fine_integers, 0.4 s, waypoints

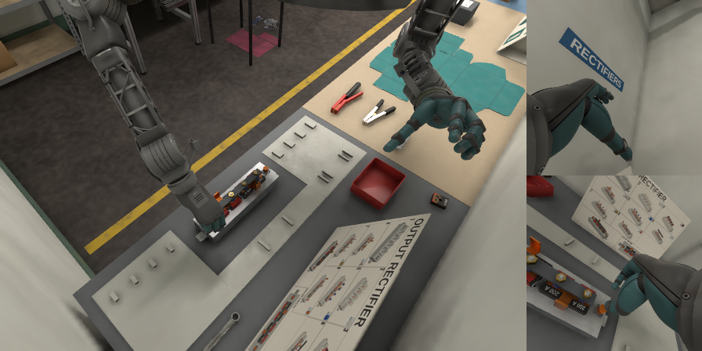R 438 -274 80, 2 -1 -100, 61 79 0, 15, tips 15 26 124, 15 68 125, 7 43 74, -10 40 66. L 460 93 445, 77 -61 -15, -50 -44 -75, 96, tips 15 12 123, 21 -106 124, 4 -106 125, -13 -107 122. Base. Camera 800 -137 805, -58 -2 -81, -7 100 3
43841,-27358,8002,10036,29578,-41,1485,1496,2580,12432,1541,6803,12526,657,4326,7448,-992,3989,6604,46000,9290,44499,-16601,15885,-19627,9600,1501,1199,12308,2111,-10569,12422,399,-10623,12529,-1255,-10689,12155,0,0,0

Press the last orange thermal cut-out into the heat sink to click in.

43854,-27558,7802,10043,29582,-53,1564,1526,2538,12381,1529,6776,12519,654,4336,7468,-994,3989,6614,46005,9256,44514,-16588,15942,-19618,9600,1500,1196,12309,2112,-10564,12424,399,-10618,12530,-1257,-10691,12154,25,-10,-3
